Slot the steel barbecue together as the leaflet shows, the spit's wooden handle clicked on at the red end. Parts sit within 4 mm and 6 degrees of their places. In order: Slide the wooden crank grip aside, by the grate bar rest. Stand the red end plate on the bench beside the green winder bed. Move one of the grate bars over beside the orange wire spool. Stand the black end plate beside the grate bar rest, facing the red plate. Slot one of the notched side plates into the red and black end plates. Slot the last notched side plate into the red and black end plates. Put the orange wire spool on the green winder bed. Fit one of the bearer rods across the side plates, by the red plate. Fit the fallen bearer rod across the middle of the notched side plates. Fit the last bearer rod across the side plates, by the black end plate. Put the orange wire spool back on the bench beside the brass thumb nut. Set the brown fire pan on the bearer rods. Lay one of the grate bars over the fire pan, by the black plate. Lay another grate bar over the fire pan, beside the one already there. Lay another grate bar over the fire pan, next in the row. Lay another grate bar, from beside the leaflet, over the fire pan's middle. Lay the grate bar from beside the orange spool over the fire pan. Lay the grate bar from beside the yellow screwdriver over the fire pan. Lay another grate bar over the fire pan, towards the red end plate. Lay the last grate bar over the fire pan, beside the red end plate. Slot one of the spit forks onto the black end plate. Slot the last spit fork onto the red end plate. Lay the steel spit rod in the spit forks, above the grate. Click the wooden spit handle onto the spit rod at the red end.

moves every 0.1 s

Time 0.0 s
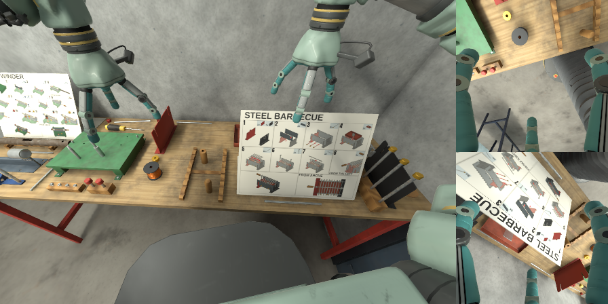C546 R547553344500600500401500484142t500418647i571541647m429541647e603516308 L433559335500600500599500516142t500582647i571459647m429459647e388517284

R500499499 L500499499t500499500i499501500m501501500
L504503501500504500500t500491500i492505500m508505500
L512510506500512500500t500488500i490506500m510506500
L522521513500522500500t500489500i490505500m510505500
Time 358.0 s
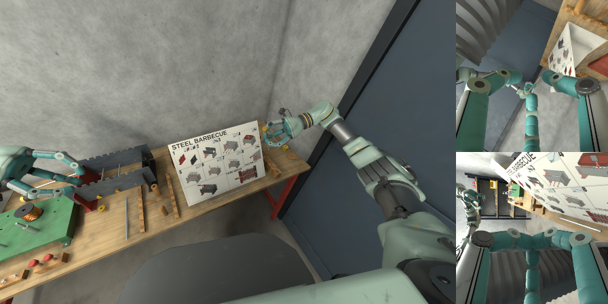C546 R535604367411542481545586478002t500494630i506503630m488508632e605589308 L403586306582557503446576536034t500525647i521488646m478487646e356568235

R465465488508478481500 L506502504483497473500
R464469487508479480500 L506502504481497474500
R463475487509480479500 L506503504479497476500
R461481486510481479500 L506503504478498477500
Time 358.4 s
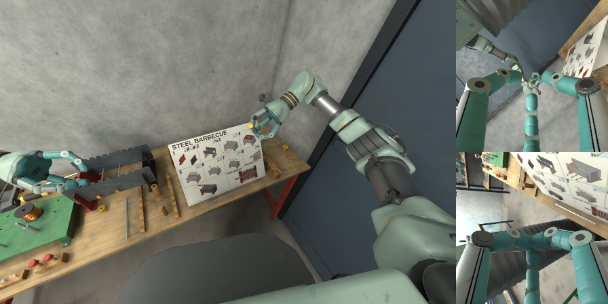C546 R523595363431564466568573501002t500494630i506503630m488508632e596574320 L405586308596529496472595513034t500525647i521488646m478487646e358575240

R459488485512482479500 L506503504477499478500
R459494484514484479500 L505503503476500478500
R458501483516485479500e458479518 L505503503476500478500
R458506483517486479500t500518484m526482473 L506503503476500478500
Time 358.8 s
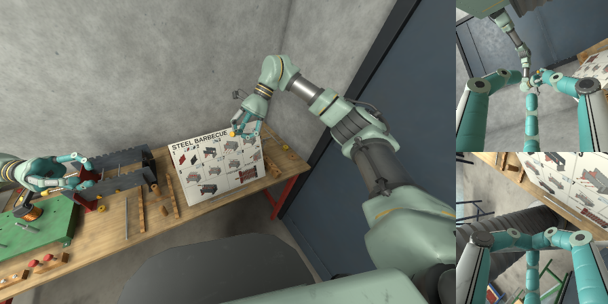C546 R509595358458585467582551527002t500494630i506503630m488508632e583563327 L407587309600500492498599484034t500525647i521488646m478487646e362583244

R457511482518487479500 L506503503476500479500
R456512482519488480500 L506503503476500479500
R455511481520488481500 L506503503476500479500
R456507481520489482500 L506504502476500479500
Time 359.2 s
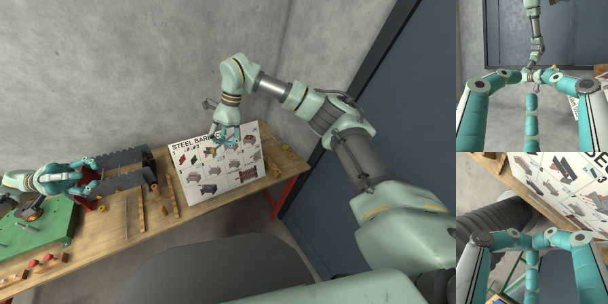C546 R493600352485598484585521548002t500494630i506503630m488507632e567557331 L408588311596473496523587456034t500525647i521488646m478487646e365590245

R462502484518491485500 L506504502476500479500
R471498487515493488500 L506504502475500479500
R484496492509496493500 L506504503475499478500
R494497495 L507504503475499478500
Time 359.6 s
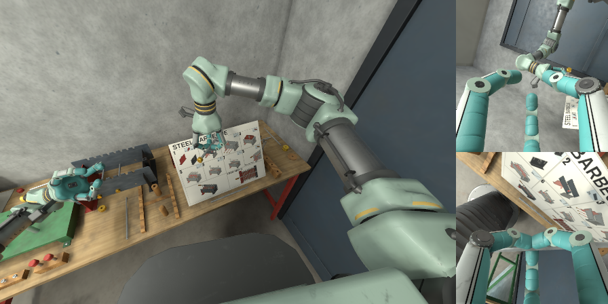C546 R484600349500600500582500557002t500494630i506503630m488507632e553550333 L410589313586449508543561433034t500525647i521488646m478487646e367597241

L507504503476499479500
L507504503476499479500
L505505503476498479500
L504505502475498479500
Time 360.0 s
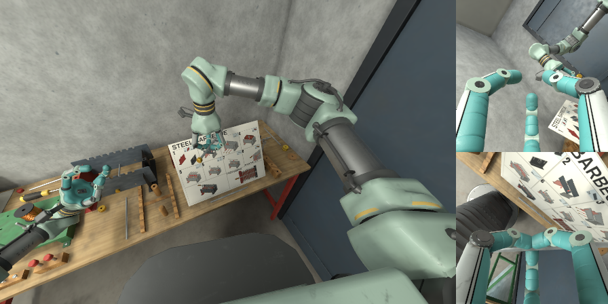C546 R484600349500600500582500557002t500494630i506503630m488507632e552550332 L410591315570434527555526421034t500525647i521488646m478487646e367600235

L505506502476498479500
L505505502476498478500
L506506503476498478500
L506506503476498478500
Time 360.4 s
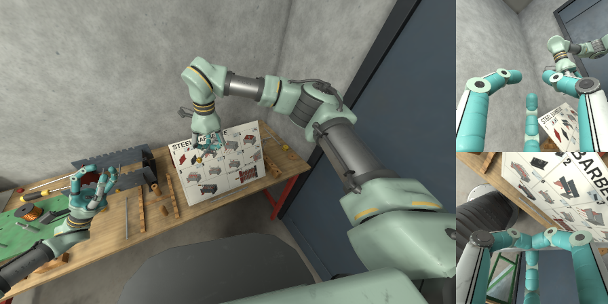C546 R484600349500600500582500557002t500494630i506503630m488507632e552550333 L412593317551429549559487420034t500525647i521488646m478487646e367600228

L506507503476498478500
L506507503476497478500
L506508503476497478500
L506509503476496479500
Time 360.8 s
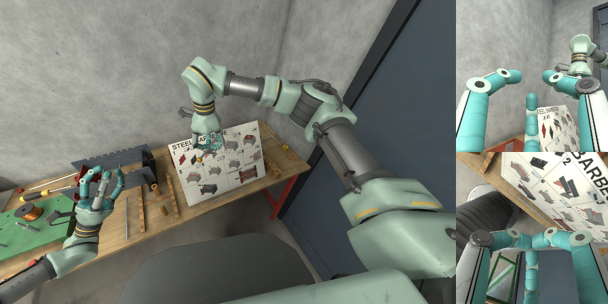C546 R484600349500600500582500557002t500494630i506503630m488507632e552550333 L413597319531436571552449431034t500525647i521488646m478487646e367599223

L506510503477496479500
L506510504476496479500
L507511504476496479500
L507513505475497479500
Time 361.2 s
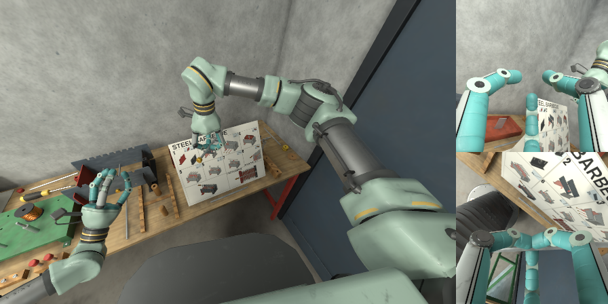C546 R484600349500600500582500557002t500494630i506503630m488507632e552550333 L414601321513454588538420453034t500525647i521488646m478487646e366599220

L508516505474497480500
L508517505475498482500
L507512503482498488500
hold
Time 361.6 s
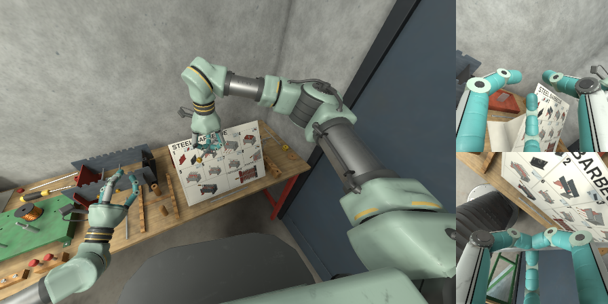C546 R484600349500600500582500557002t500494630i506503630m488507632e552550333 L416608324503478597522405477034t500525647i521488646m478487646e366598220

hold
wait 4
R502498499
R503498499
hold
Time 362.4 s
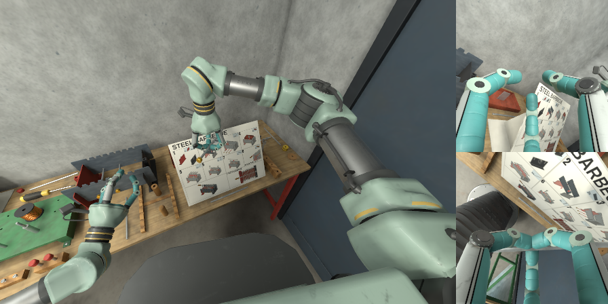C546 R484600349500600500582500557002t500494630i506503630m488507632e552550333 L416608324503478598521405478034t500525647i521488646m478487646e366598220

hold
hold
L504510503490502495500
L508523507480504491500
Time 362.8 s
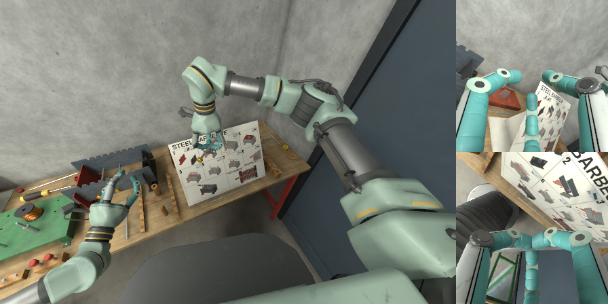C546 R484600349500600500582500557002t500494630i506503630m488507632e552550333 L416610324503484599518403484034t500525647i521488646m478487646e366598220

L513536510473507488500
L516543511472509489500
L515542510476510491500
L512536508482509493500
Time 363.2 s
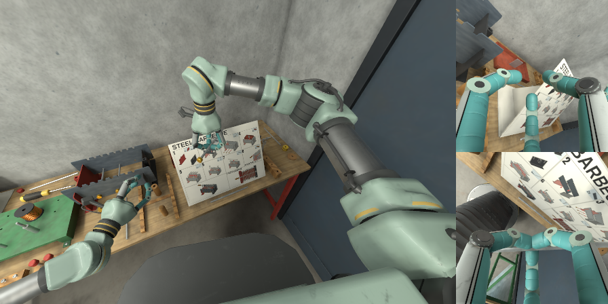C546 R484600349500600500582500557002t500494630i506503630m488507632e552550333 L421625328514514598506401513034t500525647i521488646m478487646e364595225

L507523504489506496500
L504510501
hold
hold
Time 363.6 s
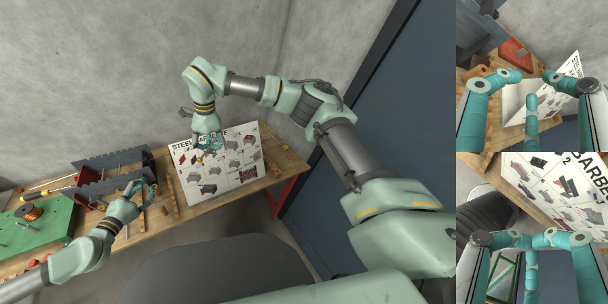C546 R484600349500600500582500557002t500494630i506503630m488507632e552550333 L423630329518520596504402520034t500525647i521488646m478487646e364595226

B500500501
B500498508
R501499499 B500496521
B500493537
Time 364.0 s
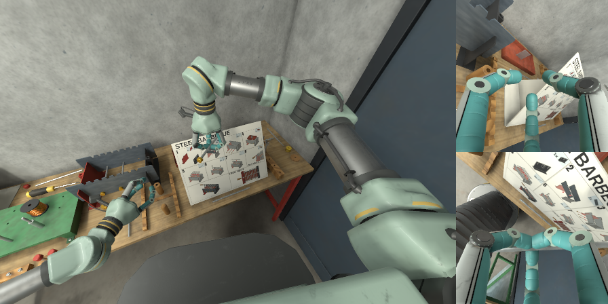C546 R484600349499600500582501557002t500494630i506503630m488507632e554550332 L423630329518520596504402520034t500525647i521488646m478487646e364595228

B500490551
Rm526483472 B500487562
B501485571
B501484577
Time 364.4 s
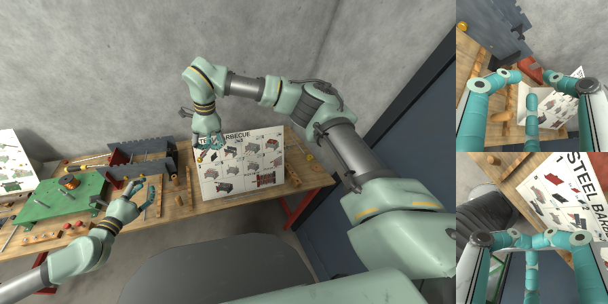C546 R484600349500600500582500557002t500494630i506503630m488507632e555550331 L423630329518520596504402520034t500525647i521488646m478487646e364595230

B501484579
B501485576
B501486570
B500488561
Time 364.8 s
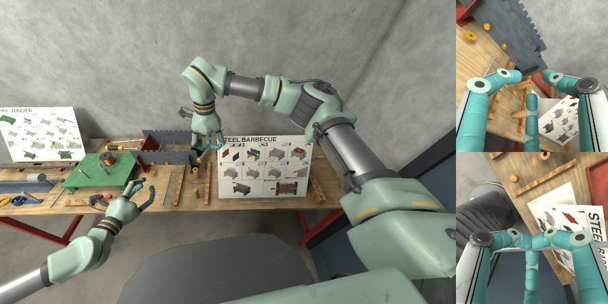C546 R484600349500600500582500557002t500494630i506503630m488507632e554550332 L422630329518520596504402520034t500525647i521488646m478487646e363595229

B500490550
B500493536
B500496520
hold
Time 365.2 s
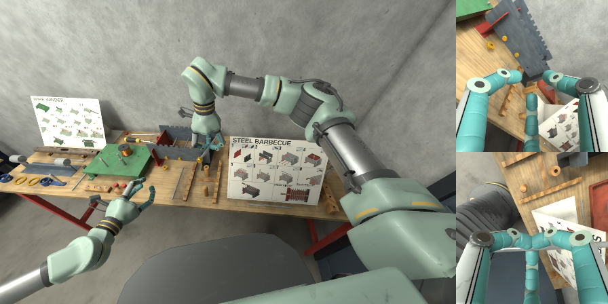C546 R484600349500600500582500557002t500494630i506503630m488507632e552550333 L422630329518520596504402520034t500525647i521488646m478487646e364595227

hold
hold
hold
hold
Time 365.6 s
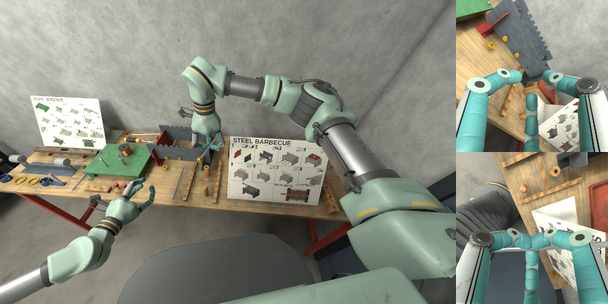C546 R484600349500600500582500557002t500494630i506503630m488507632e552550333 L422630329518520596504402520034t500525647i521488646m478487646e364595226

R498507501 L510498498500502500500
R493518505500501500500 L519498498500503500500
R486532510500502500500 L531498497500505500500
R483540513 L538497497499507501500
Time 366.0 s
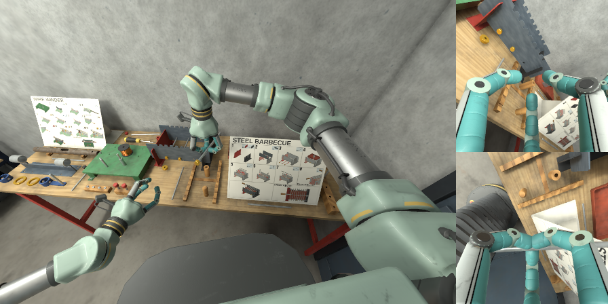C546 R481607352500600500583501555002t500494630i506503630m488507632e549553333 L429630329522520595505402520034t500525647i521488646m478487646e365597228

R483545513501502500500 L543497497499508501500
R486545511 L545496497499509501500
R492543508501501500500 L546497496499508500500
R497540506e488529496 L546497496499508500500
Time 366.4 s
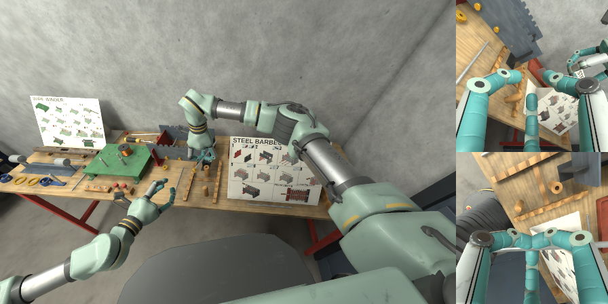C546 R476623356500600500584500554002t500494630i506503630m488507632e543563332 L445629328531522593507402521034t500525647i521488646m478487646e369603233

R500533504e492526496 L546497496499508500500
R501525503 L545497496500508500500
R502514502 L539497497500507500500
L530498497500506500500
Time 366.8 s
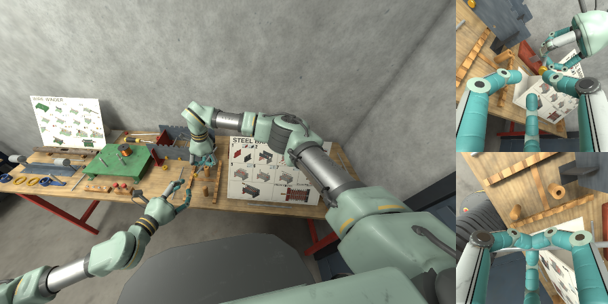C546 R476632357500600500584500554002t500494630i506503630m488507632e541570330 L460629327539522589509403520034t500525647i521488646m478487646e375609240

L518498498
hold
hold
hold
L504499505
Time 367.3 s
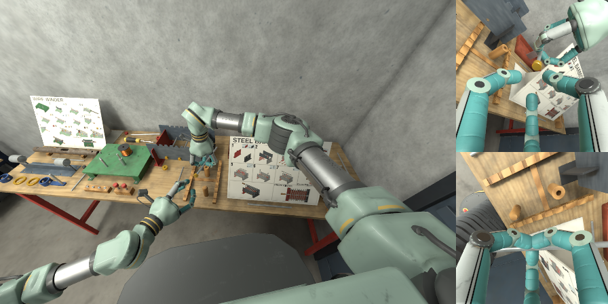C546 R476632357500600500584500554002t500494630i506503630m488507632e541571331 L463628326541522588509403520034t500525647i521488646m478487646e376611242

L507499512499500500500
L509499517
L509499518
L509500517
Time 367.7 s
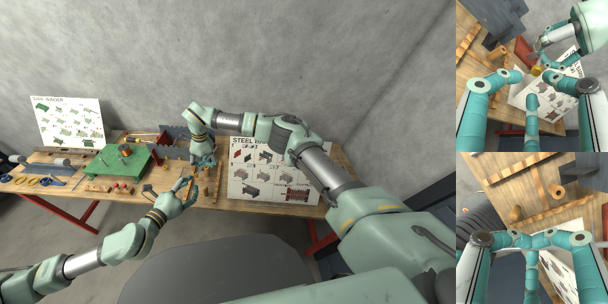C546 R476632357500600500584500554002t500494630i506503630m488507632e541571331 L465629331541523588509403521034t500525647i521488646m478487646e379612247

L509499515
L507499510
hold
hold
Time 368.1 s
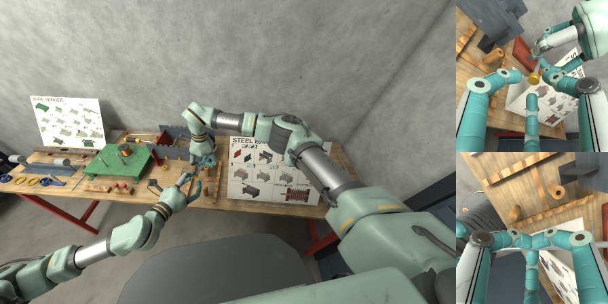C546 R476632357500600500584500554002t500494630i506503630m488507632e541571330 L467629336541523588509403521034t500525647i521488646m478487646e381613251

hold
L504499505
L506499510
L506498510
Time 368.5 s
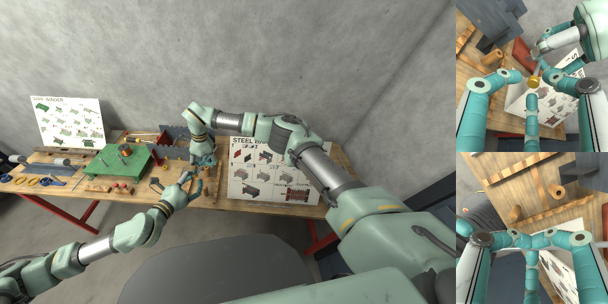C546 R476632357500600500584500554002t500494630i506503630m488507632e541571331 L468629338541523588509403521034t500525647i521488646m478487646e382613253

L504498505
hold
hold
hold
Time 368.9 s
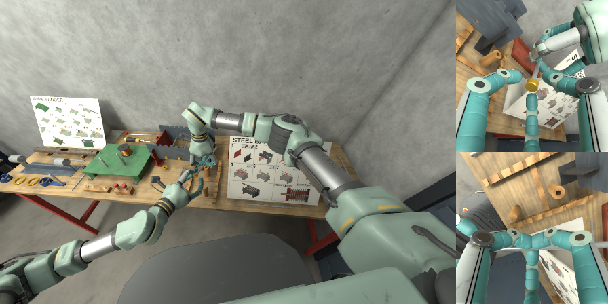C546 R476632357500600500584500554002t500494630i506503630m488507632e541571330 L468629339541523588509403521034t500525647i521488646m478487646e382613254

hold
Lt500496500i497501500m503502500
Lt500495500i496502500m504502500
Lt500495500m504502500
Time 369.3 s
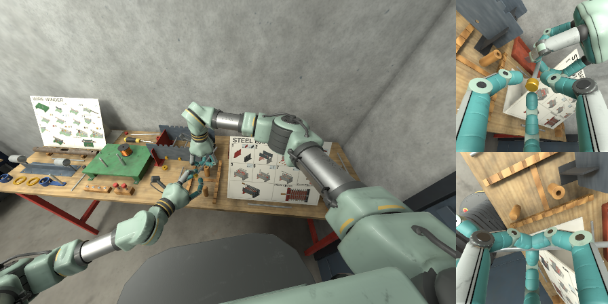C546 R476632357500600500584500554002t500494630i506503630m488507632e541571330 L468629339541523588509403521027t500521647i519489646m481489646e382613254

Lt500495500i496502500m504502500
Lt500495500i496502500m504502500
Lt500495500i496502500m504503500
Lt500495500i496502500m504503500
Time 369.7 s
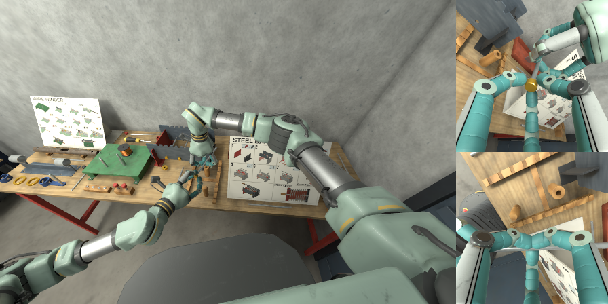C546 R476632357500600500584500554002t500494630i506503630m488507632e541571330 L468629339541523588509403521017t500515647i515491646m485491647e382613254

Lt500495500i496502500m504503500
Lt500499500i499500500m501501500
Lt500486492i483510489m518510489
Lt500474482i468519474m532519473
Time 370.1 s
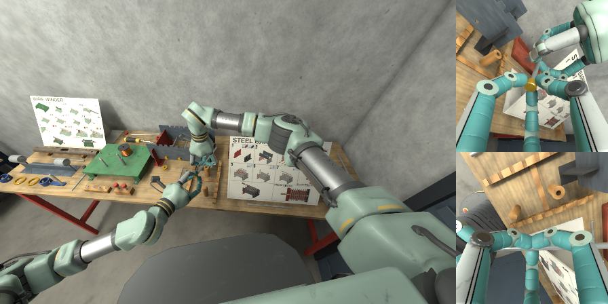C546 R476632357500600500584500554002t500494630i506503630m488507632e541571330 L468629339541523588509403521013t500513646i513492646m487492646e382613254

Lt500466473i461523460m540523459
Lt500468475i461522461m539523460
Lt500469476m538523461
Lt500470477
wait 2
Rt500510493i486493489m516490488
Rt500500499i499500500m501500500
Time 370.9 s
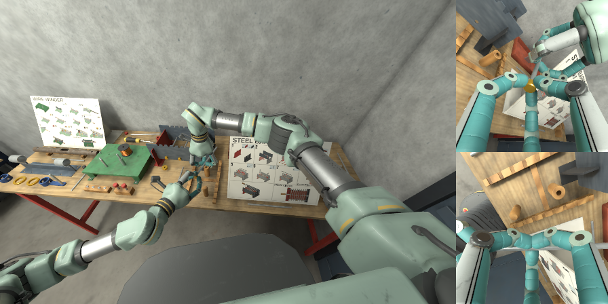C546 R476632357500600500584500554002t500494631i506503630m488507632e541571330 L469629339541523588509403521011t500511645i512493645m488492646e383613254

Rt500499500i501501500m499500500
Rt500498499i502502499m499501499
Rt500497499i503502499m499501499
Rt500491500i507505501m495503499
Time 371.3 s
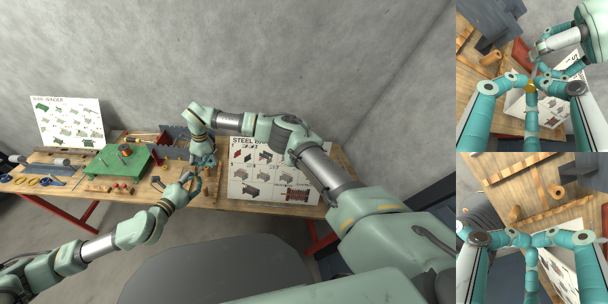C546 R476632357500600501584500554008t500491631i508504630m486508632e541571330 L468629339541523588509403521010t500511645i512492645m487493645e382613254

Rt500489501i508505502m494504500
Rm497502500
Rt500496501i504503501m501500500
Rm502499500 Lt500470478i463522463m540521461
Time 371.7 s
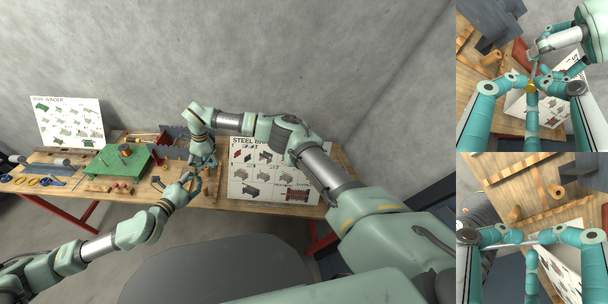C546 R476632357500600500584500554024t500480632i516509632m481511632e541571330 L468629339541523588509403521010t500511645i511492645m487493645e382613254

R501497498
R501493498
R501487499i501500500
R501481499
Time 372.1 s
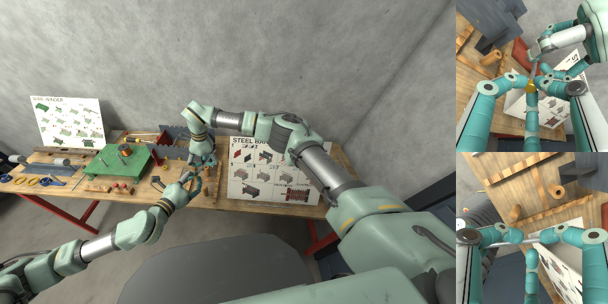C546 R476631357500600500584500554024t500480632i517510632m483510632e541570331 L468629339541523588509403521010t500511645i512492645m487493645e382613254

R501474499
R501466499
R502464499
R502467499
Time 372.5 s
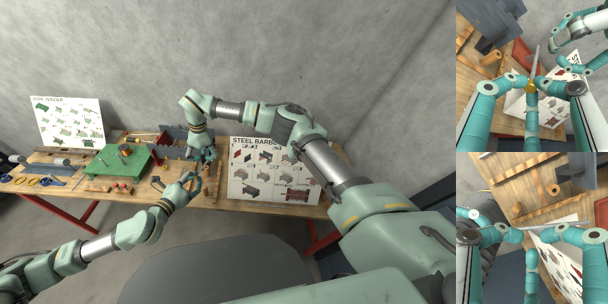C546 R475621357500600501584500554024t500480632i517510633m483510632e542562332 L468629339541523588509403521010t500511645i512492645m487493645e382613254

R502477498
R501486498
hold
R501498499 Li463523463m541520461
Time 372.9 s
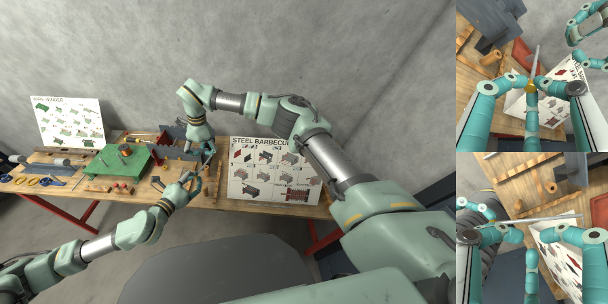C546 R476615357500600500584500554024t500480632i517510633m483510632e542558332 L468629339541523588509403521010t500511645i512492645m487493645e382613254

hold
hold
L496501490500499501500
L489504481501497500500
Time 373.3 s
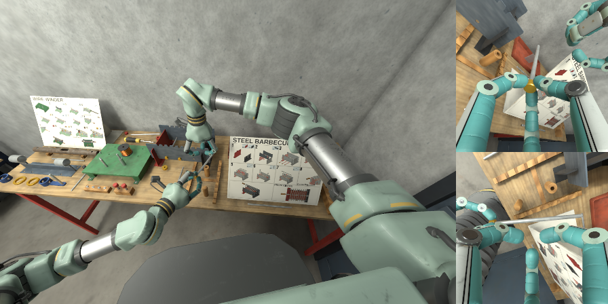C546 R476615357500600500584500554024t500480632i517510633m483510632e542558332 L468629338541523588510403521010t500511645i512492645m488492645e382613254

L476506473502494500500
L467507474504491499500
L463513485505488499500
L466522499505486499500
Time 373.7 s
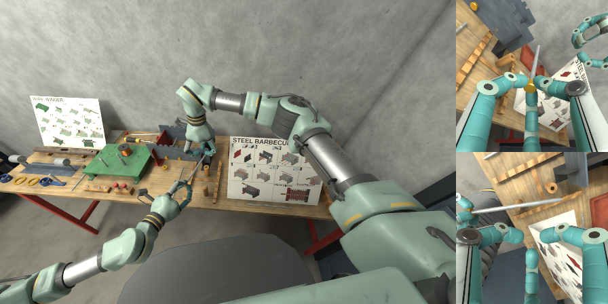C546 R476615357500600500584500554024t500480632i517510633m483510632e542558332 L458632331533520592507402519010t500511645i512492645m488492645e378614240

L476536509504488499500
L486546512503490500500e522524490
L492553511502492500500e526526492
L494553509502493500500e528526494
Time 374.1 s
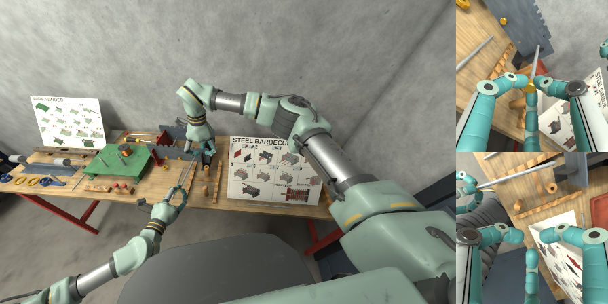C546 R476615357500600500584500554024t500480632i517510633m483510632e542558332 L450647335520516597504401516010t500511645i512492645m488492645e385622235

L495547506502494499500t500471479m540521460e526522495
L496536505502495500500
L498520503
L500508501
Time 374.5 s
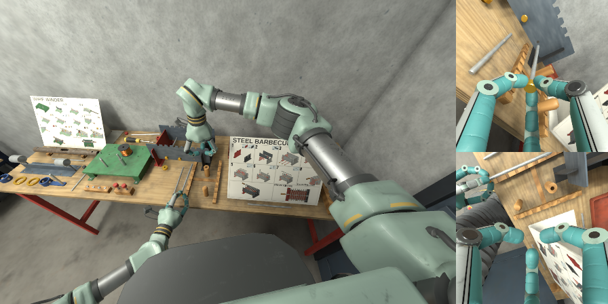C546 R476615357500600500584500554024t500480632i517510633m483510632e542558332 L448662337514514598503401514010t500511645i512492645m488492645e393628233

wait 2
L501498499
hold
L501498502
L502497507501499500500
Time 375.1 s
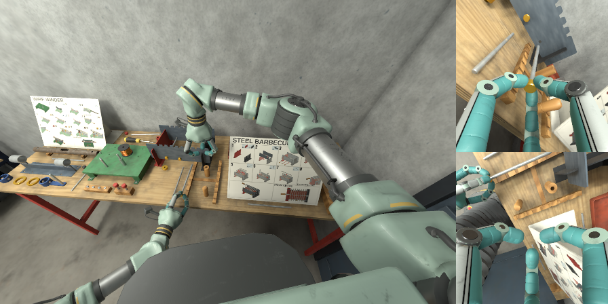C546 R476615357500600500584500554024t500480632i517510633m483510632e542559332 L448662337514515598503401514010t500511645i512492645m488492645e393629233

L503497512
L504497515i462522462m541520459
L503497512
L502497507
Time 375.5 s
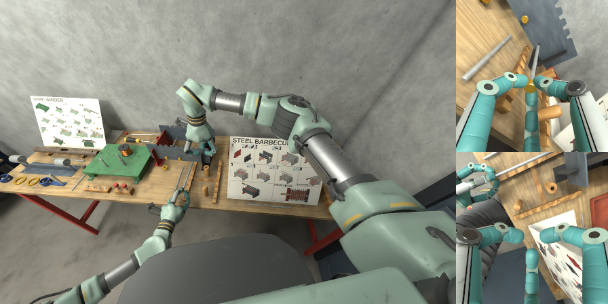C546 R476615357500600500584500554024t500480632i517510633m483510632e542559332 L449662342513514598503401514010t500511645i512492645m488492645e395629236

hold
hold
Lt500473482i463521466m539519463
Lt500478486i468517474m535516471
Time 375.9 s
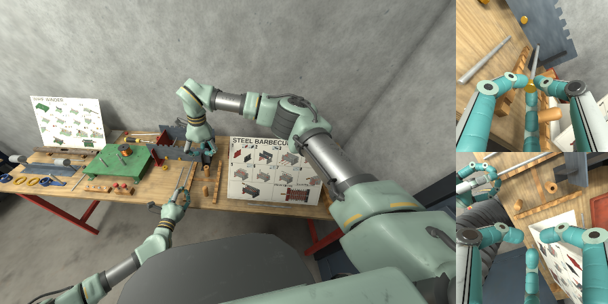C546 R476615357500600500584500554024t500480632i517510633m483510632e542559332 L449661343513514598503401514011t500511645i512492645m488492645e395629237

L501498501t500480488i470516477m533514474
L501498503500499500500
L502498506
L502499506
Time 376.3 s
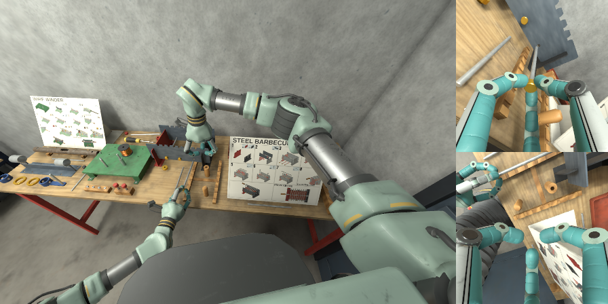C546 R476615357500600500584500554024t500480632i517510633m483510632e542558332 L449661344512514598502401514011t500511646i512493645m488492645e395630238

L502499506
L501499506
L501498505
hold
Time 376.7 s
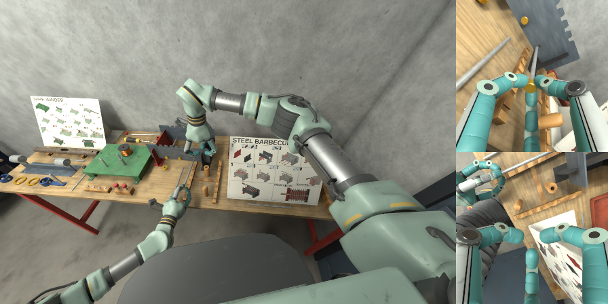C546 R476615357500600500584500554024t500480632i517510633m483510632e542559332 L449662346512514598502401514011t500511646i512493645m488492645e396630239

L502497502501500500500t500477486i468516475m534515472
Lt500474483i465518470m537517467
Lt500471480i462520465m539519462
Lt500470478i461521462m541520459
L501498498m540520460
